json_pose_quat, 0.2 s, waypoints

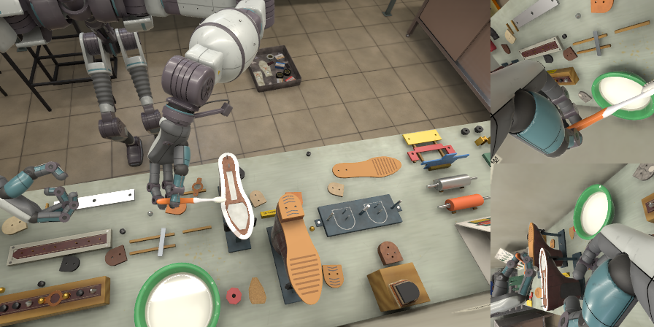R 841 0 299, -25 97 -1, 78 19 -59, 16, tips 24 33 133, 26 84 136, 9 54 93. L 943 211 317, 94 -15 -31, 33 63 71, 4, tips 21 -45 153, 31 -68 154, 6 -70 156. Base. Camera 1229 276 909, -48 16 -86, 27 96 3
{"right": {"position": [0.841, 0.000, 0.299], "rotation": [0.662, -0.589, -0.398, -0.235], "gripper": 0.016, "thumb": [0.024, 0.033, 0.133], "index": [0.026, 0.084, 0.136], "middle": [0.009, 0.054, 0.093]}, "left": {"position": [0.943, 0.211, 0.317], "rotation": [0.554, 0.386, 0.711, 0.196], "gripper": 0.004, "thumb": [0.021, -0.045, 0.153], "index": [0.031, -0.068, 0.154], "middle": [0.006, -0.070, 0.156]}, "base": [0.000, 0.000, 0.000]}

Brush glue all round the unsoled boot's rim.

{"right": {"thumb": [0.024, 0.032, 0.133]}, "left": {"position": [0.944, 0.211, 0.318], "rotation": [0.554, 0.387, 0.711, 0.196], "gripper": 0.000, "thumb": [0.023, -0.072, 0.143], "index": [0.030, -0.054, 0.147], "middle": [0.006, -0.060, 0.152]}}
